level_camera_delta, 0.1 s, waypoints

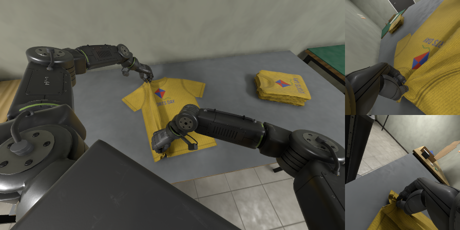R -41 518 192, 0 100 0, -97 0 -25, 0, tips 14 36 103, 18 47 106, 5 44 104, -11 39 103, -23 41 92. L -143 519 595, -2 100 7, -97 0 -24, 0, tips 14 -36 102, 18 -49 105, 4 -48 105, -11 -43 103, -23 -44 92. Base. Head 30 55. Camera 561, 0 82 57, 100 0 0

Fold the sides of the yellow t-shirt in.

R516480504500503500501t504535477i497476487m499490495r500500500l500500500 L516480504500499499500t504467478i498522489m500510495r500501500l500500500 B500500500 E497500
